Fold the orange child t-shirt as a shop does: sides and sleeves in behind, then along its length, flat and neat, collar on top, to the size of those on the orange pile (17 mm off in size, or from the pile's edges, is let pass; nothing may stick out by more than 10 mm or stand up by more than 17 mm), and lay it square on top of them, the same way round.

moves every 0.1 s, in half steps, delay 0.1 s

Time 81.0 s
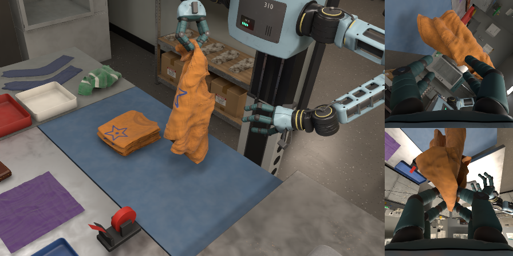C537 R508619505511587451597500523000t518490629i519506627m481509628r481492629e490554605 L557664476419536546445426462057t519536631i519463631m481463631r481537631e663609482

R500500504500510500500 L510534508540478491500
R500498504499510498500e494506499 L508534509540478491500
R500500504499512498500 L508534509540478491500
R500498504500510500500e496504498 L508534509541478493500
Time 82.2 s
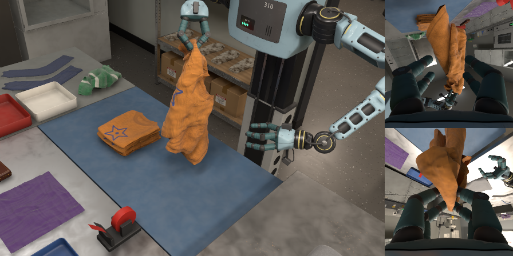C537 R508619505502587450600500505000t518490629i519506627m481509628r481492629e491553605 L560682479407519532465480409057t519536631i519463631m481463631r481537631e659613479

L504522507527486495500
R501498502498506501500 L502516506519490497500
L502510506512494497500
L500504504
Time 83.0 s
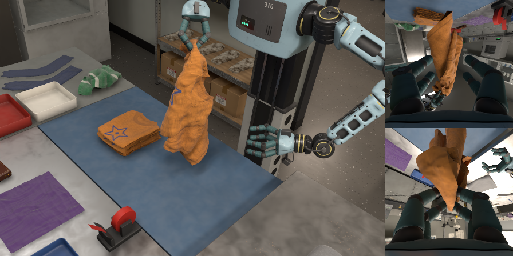C537 R508619505499586450600501499000t518490629i519506627m481509628r481492629e491553605 L561687480405517526474500403057t519536631i519463631m481463631r481537631e657615478

hold
hold
hold
R499500506
hold
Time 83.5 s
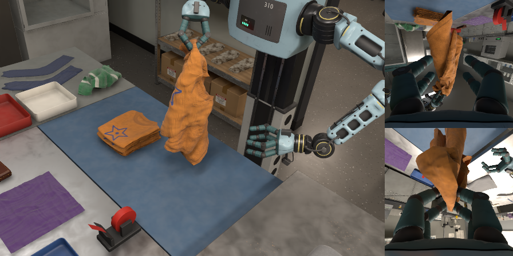C537 R508619505499586450600501499000t518490629i519506627m481509628r481492629e491553605 L561687480405517526474500403057t519536631i519463631m481463631r481537631e657615478

hold
R500498504
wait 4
L493498504499500503500i500501500m500501500r500499500
L485498507
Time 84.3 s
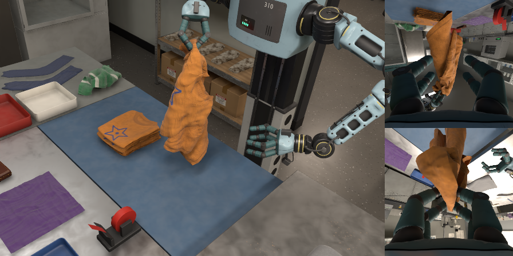C537 R508619505499586450600501499000t518490629i519506627m481509628r481492629e491553605 L561687480405517526474500403057t519536631i519463631m481463631r481537631e657615478

L470498509500500504500t500495499i500508499m500508499r500492499
L460498511502500506500t500496500i500504500m500504500r500496500
L449496513503500508500t500490498i500514498m500514498r500486498
L441494516502500511500t500497500i500502500m500503500r500498500
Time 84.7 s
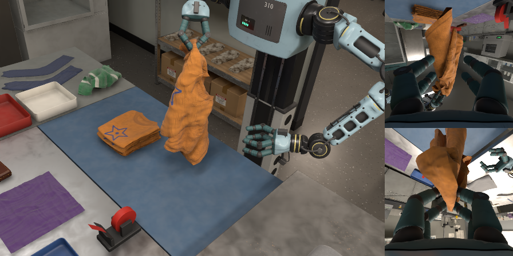C537 R508619505499586450600501499000t518490629i519506627m481509628r481492629e491553605 L557687481405515526474500403050t519533631i519468631m481467631r481533631e654617476

L437496516502500511500t500492499i500512498m500512498r500489498
L437496516502500511500t500501501i500500501m500500501r500501501
L441496516502498511500t500500501i500498501m500498501
L448496514503498508500t500501501i500496501m500496501r500503501
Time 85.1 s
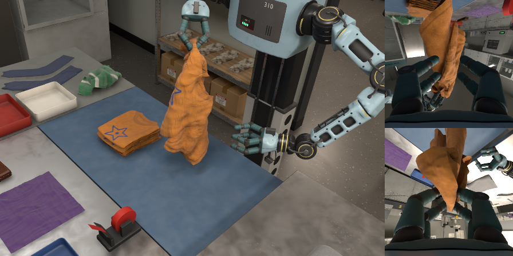C537 R508619505499586450600501499000t518490629i519506627m481509628r481492629e491553605 L547686483404508526474499404034t519527630i519476630m481476630r481525630e647621473

L458496512503498508500
L469496510
hold
L493498504
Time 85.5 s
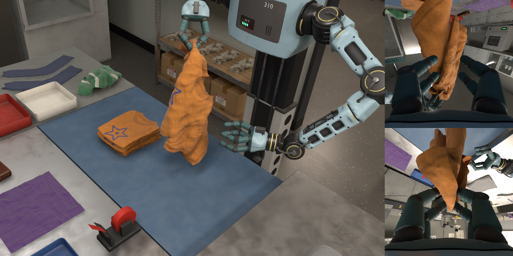C537 R508619505499586450600501499000t518490629i519506627m481509628r481492629e491553605 L539685484403503526474500403039t519528631i519472631m481472631r481527631e642625472

hold
hold
L493498504
L485498507t500499500i500501500m500501500r500499500
L473500510
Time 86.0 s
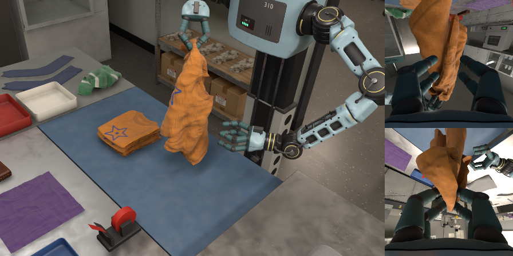C537 R508619505499586450600501499000t518490629i519506627m481509628r481492629e491553605 L538685485403503525475500403039t519528631i519472631m481472631r481528631e641625472

L463500512e469508492
L454500513i500501500m500501500
L448498514t500498500i500501500m500501500
L444500516t500499500r500499500
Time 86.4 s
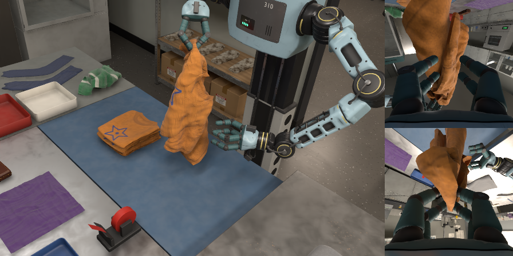C537 R508619505499586450600501499000t518490629i519506627m481509628r481492629e491553605 L532686486403503526474500403038t519527631i519473631m481473631r481527631e637627471

L444498516500500500500t500498500i500501500m500501500
L447500517t500499500i500501500m500502500r500498500
L453498516i500501500r500499500
L463498512i500501500m500501500
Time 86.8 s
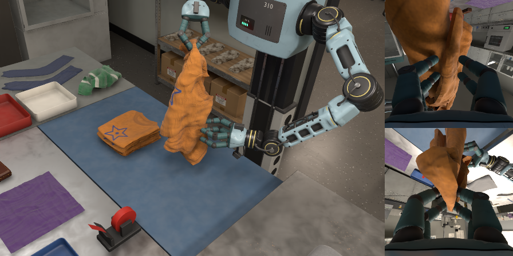C537 R508619505499586450600501499000t518490629i519506627m481509628r481492629e491553605 L522686488403503526474500403035t519525631i519474631m481474631r481526631e630630470

L473498510
L484498505
L493500504
hold
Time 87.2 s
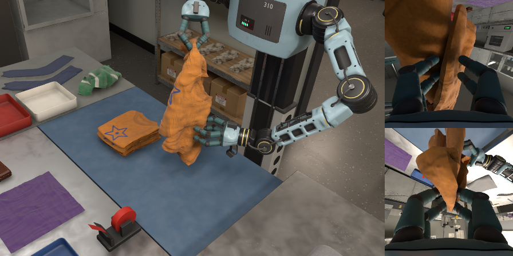C537 R508619505499586450600501499000t518490629i519506627m481509628r481492629e491553605 L518686489403503526474500403034t519525631i519475631m481475631r481525631e627632470

hold
hold
hold
hold
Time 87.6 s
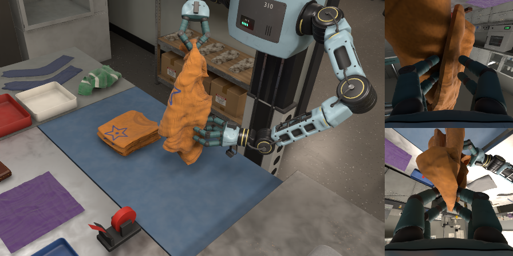C537 R508619505499586450600501499000t518490629i519506627m481509628r481492629e491553605 L518686489403503526474500403034t519525631i519475631m481475631r481525631e627632470

Lt500498500i500502500m500502500r500499500
Lt500493498i500509498m500509498r500491498
Lt500496500i500505500m500504500r500495500
Lt500493498i500510498m500510498r500490498
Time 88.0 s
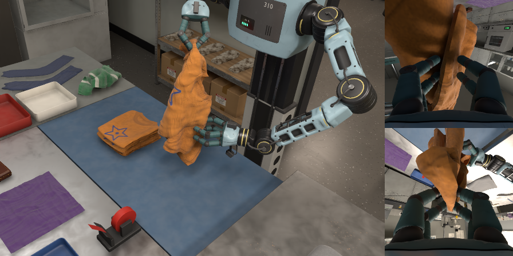C537 R508619505499586450600501499000t518490629i519506627m481509628r481492629e491553605 L518686489403503526474500403026t519521631i519478630m481479631r481522630e627632470

Lt500501501i500499501m500499501r500501501
Li500498501m500499501r500501501
Lt500500501i500500501m500500501r500500501
Lt500493498i500510497m500510497r500490497
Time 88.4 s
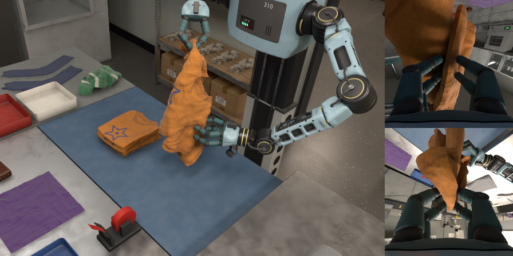C537 R508619505499586450600501499000t518490629i519506627m481509628r481492629e491553605 L518686489403503526474500403024t519520631i519480631m481481631r481520631e627632470

Lt500487495i500519493m500519493r500482493
Lt500488495i500518493m500518493r500483493
Lt500492498i500512496m500511496r500489496
Lt500497500i500504499m500505498r500495499
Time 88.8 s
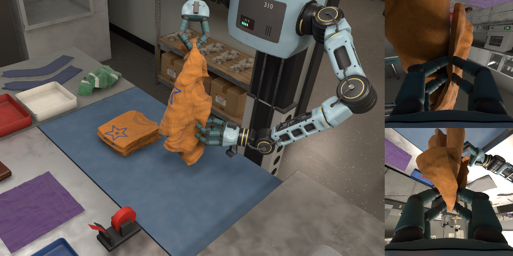C537 R508619505499586450600501499000t518490629i519506627m481509628r481492629e491553605 L518686489403503526474500403000t519510627i519494627m481492627r481508627e627632470

Lt500495499i500507497m500509497r500491497
Lt500492497i500512495m500513494r500487495
Lt500488495i500517491m500519491r500482491
Lt500484492i500523486m500524485r500476486
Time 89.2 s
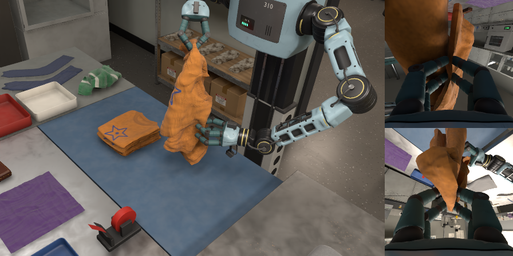C537 R508619505499586450600501499000t518490629i519506627m481509628r481492629e491553605 L518686489403503526474500403000t519509628i519494628m481492628r481508628e627632470

Lt500480489i500529480m500530479r500470480
Lt500477486i500532476m500533475r500467476
hold
Lm500534475
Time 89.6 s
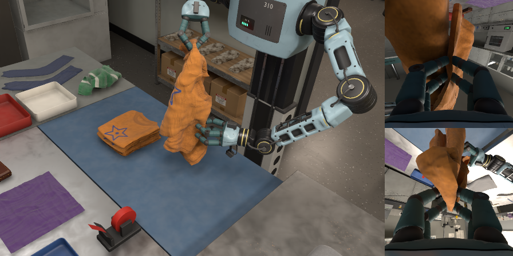C537 R508619505499586450600501499000t518490629i519506627m481509628r481492629e491553605 L518686489403503526474500403000t519509628i519494628m481493628r481507628e627632470

hold
Lr500467475
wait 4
R502500506500498500500 L507494500498502497500
R501500509500494500500 L513490499496504493500
R501502513499490498500 L525482494495506489500
R504504517499486498500 L533476493493510485500
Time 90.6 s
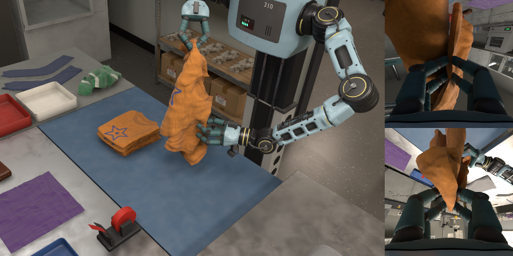C537 R508619505500587450600501501000t518490629i519506627m481509628r481492629e491553605 L519685489404506527473499404000t519509628i519494628m481493628r481507628e628631470

R504506521500482500500 L541470490492512479500
R504506526500480500500 L546466490489514476500
R503506527500478500500 L547462489489516476500
R504508528500476500500 L547458489488516474500
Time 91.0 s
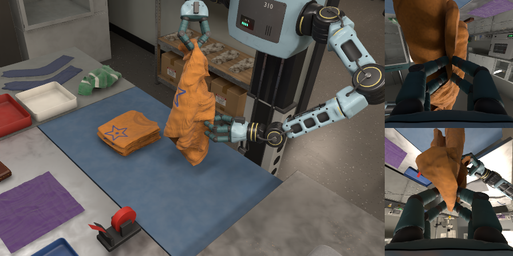C537 R509620508506586450599500512000t518490629i519506627m481509628r481492629e487555608 L526681487407518532467498406000t519509628i519494628m481493628r481507628e634622468

R504510528500476500500 L546458490488516474500
R502510529500476500500 L544456491490516473500e534432505
R502510529500478500500e482520513 L542456492490516473500e533440510
R502510529500478500500e477526519 L542456495490516473500e532446513
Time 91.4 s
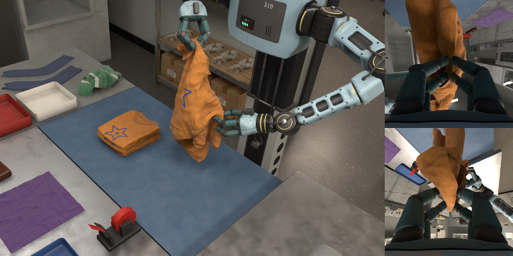C537 R509622512512586451597500525000t518490629i519506627m481509628r481492629e483559612 L533674485414533539458498409000t519509628i519494628m481493628r481507628e641610469

R502510529500478500500e477526517 L538454497488516474500e530452514
R502510529500478500500 L538452500488516474500e532464517
R500510531503478501500 L536452501486514474500
R500512531503480501500 L534452502484514475500
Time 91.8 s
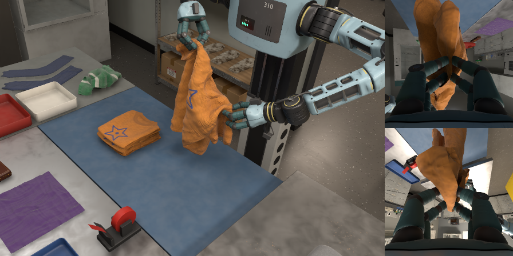C537 R510624517518586453593500537000t518490629i519506627m481509629r481492629e479563615 L540667485423548543450499413000t519509628i519494628m481493629r481507628e647602471

R500512531504480502500 L534450502482514476500
R502514529504482502500 L533450500482514476500m500534474
R502512529504482502500 L533448503481512474500e522500512
R500514531504482502500 L531448504481512474500e517504508
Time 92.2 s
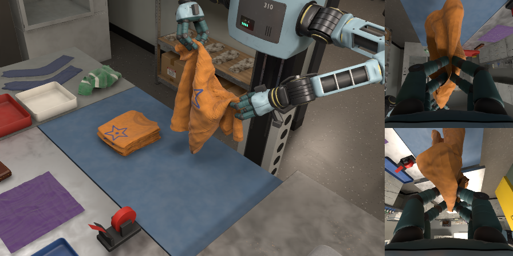C537 R510626522523588457588501547000t518490629i519506627m481509629r481492629e477567618 L546659485434562543444498417000t519509628i519494628m481493629r481507628e653601475

R500514533504482502500 L531446504481512474500
R500516533504482502500 L530446502482512476500
R500516533504482502500 L528442503481512477500
R500516533504480502500 L528442506481512477500e490484495
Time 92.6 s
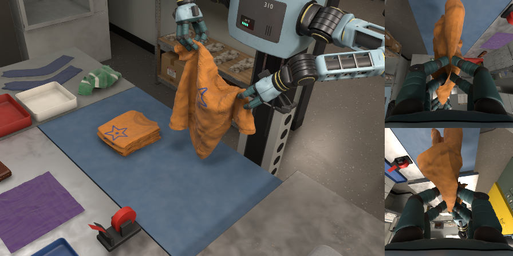C537 R510629526526589462583500556000t518490629i519506627m481509629r481492629e475570621 L551651485446574540439498421000t519509628i519494628m481493629r481507628e656602476

R498516534504480502500 L527440509481514474500e482480490
R497516533504482502500 L525440510482514476500e477470491
R498516530504484502500 L521444510483512477500e477464491
R498514527504486502500i500468476 L518448510485510481500e476466492
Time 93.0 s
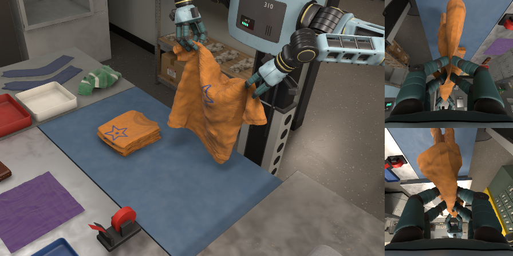C537 R509632532528590466576500565000t518490629i519506628m481509629r481492629e474572623 L555641485459585534433498426000t519509628i519494628m481493629r481507628e654599476

R499512524501488502500 L514458510489508483500
R500508519501490502500 L510468508492508488500
L506480506
R502502506 L503490505498504497500
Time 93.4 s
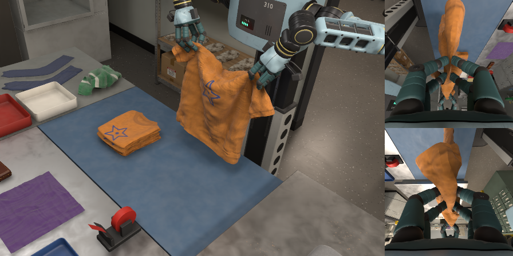C537 R509634535530590469571500570000t518490629i519506628m481509629r481492629e473574625 L558635486469590530429499429000t519509628i519494628m481493629r481507628e651594475

hold
hold
hold
hold
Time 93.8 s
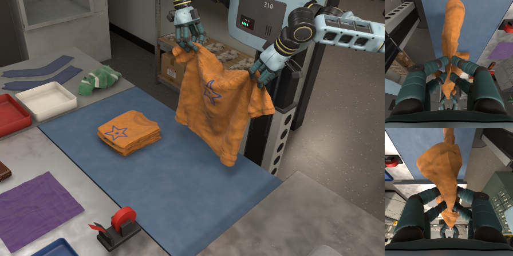C537 R509634535530591470571500570000t518490629i519506628m481509629r481492629e473575625 L558634487470590530429500430000t519509628i519494628m481493629r481507628e650593474

hold
hold
hold
hold
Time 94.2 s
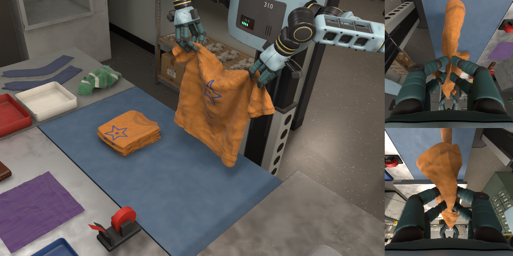C537 R509634535530591470571500570000t518490629i519506628m481509629r481492629e473575625 L558634487470590530429500430000t519509628i519494628m481493629r481507628e650593474

hold
hold
hold
hold
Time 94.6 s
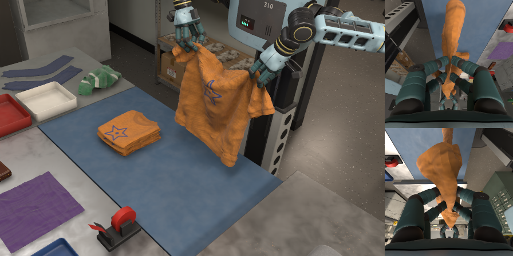C537 R509634535530591470571500570000t518490629i519506628m481509629r481492629e473575625 L558634487470590530429500430000t519509628i519494628m481493629r481507628e650593474

hold
hold
hold
hold
hold
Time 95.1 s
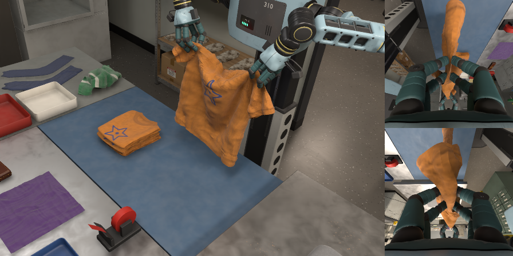C537 R509634535530591470571500570000t518490629i519506628m481509629r481492629e473575625 L558634487470590530429500430000t519509628i519494628m481493629r481507628e650593474

hold
hold
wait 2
R500500504502500496500 L504500502502500496500
R502500506506500494500 L504500502506500494500
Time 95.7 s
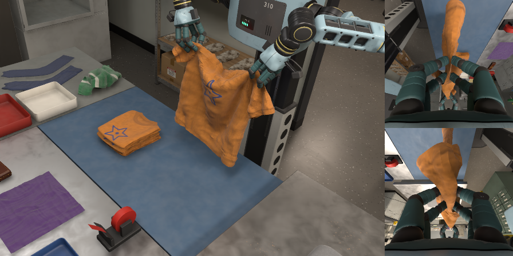C537 R509634535530591470571500570000t518490629i519506628m481509629r481492629e473575625 L558634487470590530429500430000t519509628i519494628m481493629r481507628e650593474

R503502508510500489500 L507502503510500489500
R502504511515500486500 L508504505515500486500
R503504512519500481500 L510506505519500481500
R504506514522500479500 L511506507522500479500
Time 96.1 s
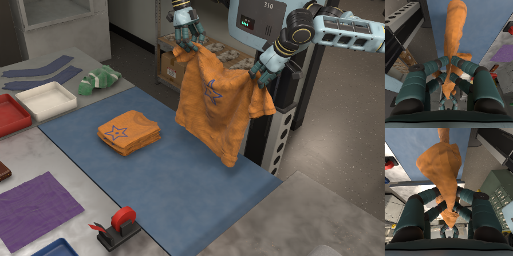C537 R510634536534590474571493570000t518490629i519506628m481509629r481492629e472575624 L559634487474590535429507430000t519509628i519494628m481493629r481507628e649592474

R505506516523500476500 L513506506523500476500
R505508516523500476500 L514506508523500476500
R505506516523498476500 L514506508523500476500
R507506515523498476500 L514506508523500476500
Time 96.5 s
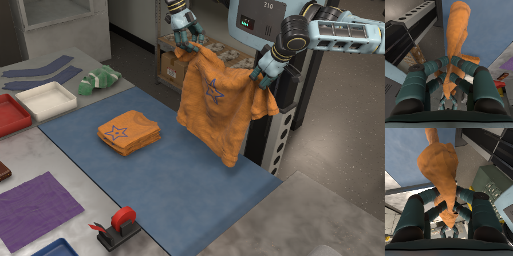C537 R510636538546588485569475568000t518490629i519506628m481509629r481492628e471578621 L561636488486588546431525432000t519509628i519494628m481493629r481507628e645591472

R507508515524500475500 L514508508524500475500
R506508513525500477500 L513508506524500475500
R504508514522500479500 L511506507522500479500
R504506514519500481500e498508478 L511506507519500481500
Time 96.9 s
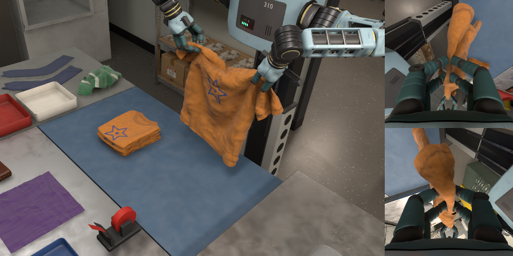C537 R511637541558582497564457563000t518490629i519506628m481509629r481493628e469580617 L563637489498581558436543437000t519509628i519494628m481493629r481507628e640590470

R505504511515500483500 L509504506515500486500
R504502510511500488500 L509502506511500488500e481494496
hold
R500500504503500498500
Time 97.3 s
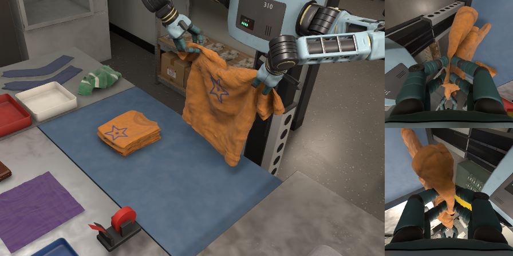C537 R512638542566575505559444559000t518490629i519506628m481509629r481493628e469582615 L565638489505575566441555441000t519509628i519494628m481493629r481507628e637590469

L501500502
R502500503
hold
hold
